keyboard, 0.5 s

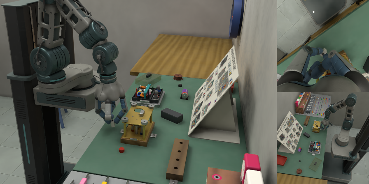R -88 576 1053, 8 100 0, 100 -8 -6, 8, tips 0 -13 158, -23 0 98, 0 14 156, -21 0 124. Base. Camera 617, 1 40 92, 100 -2 0

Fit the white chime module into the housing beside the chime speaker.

> d32 r42 w57 q20 l1 x8
